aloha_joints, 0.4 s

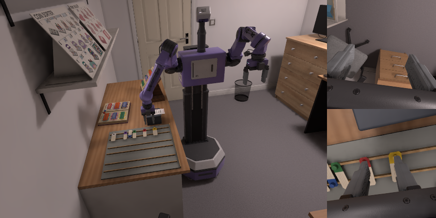R joints 135 2 -39 122 63 -36 -71, 343 -458 77, 0 0 -100, 1 100 0, 45. L joints 144 -4 15 54 30 -110 50, 589 139 410, 0 0 -100, 0 100 0, 94. Torso joints 738. Base. Camera 1563 -453 884, -86 7 -51, 13 99 -8
[2.508, -0.071, 0.256, 0.939, 0.522, -1.913, 0.865, 1.00, 2.363, 0.038, -0.678, 2.131, 1.107, -0.626, -1.240, 0.48, 0.738, 0.000, 0.000, 0.000]

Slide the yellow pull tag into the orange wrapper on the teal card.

[2.508, -0.071, 0.256, 0.941, 0.521, -1.910, 0.864, 1.00, 2.382, -0.010, -0.607, 2.178, 1.114, -0.582, -1.209, 0.48, 0.739, 0.000, 0.000, 0.000]
